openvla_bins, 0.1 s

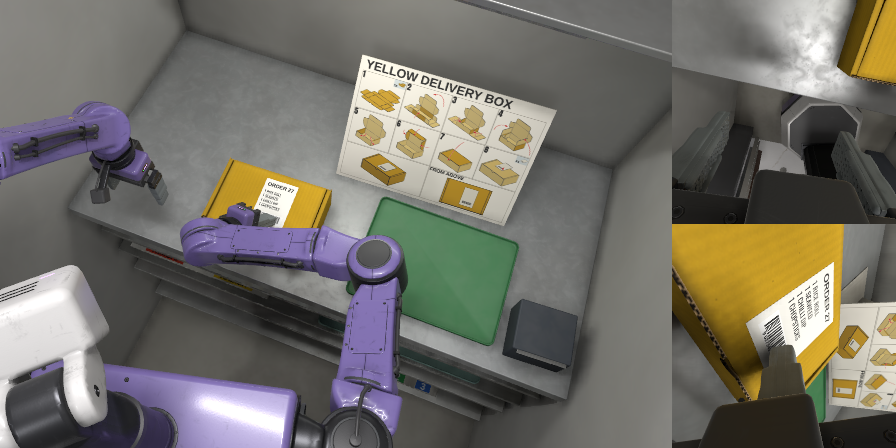R -149 -9 1207, 46 -21 86, 25 -90 -35, 0. L -391 -70 1097, -3 42 91, 95 30 -11, 94. Base. Camera 1186, 3 -42 -91

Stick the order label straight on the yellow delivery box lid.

128 127 126 128 128 128 0 128 128 128 128 128 128 255 128 128 128
